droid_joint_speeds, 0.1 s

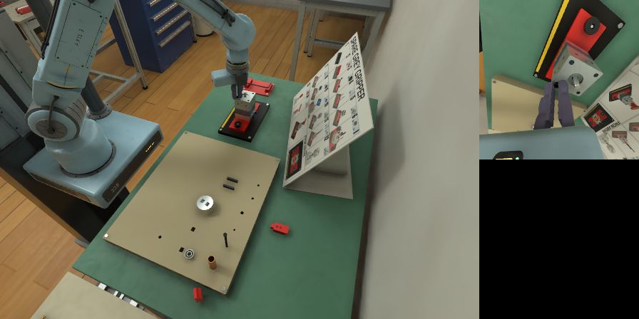R joints -33 32 13 103 -23 54 85, 433 332 93, -1 0 -100, 76 65 -1, 7. Torso joints 521. Base. Camera 712 -303 602, -26 58 -77, 92 38 -2

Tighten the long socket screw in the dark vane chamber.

[-0.31, -0.05, -0.48, 0.05, 0.46, -0.12, 1.57, 1.00, 0.000, 0.000, 0.000, 0.00]
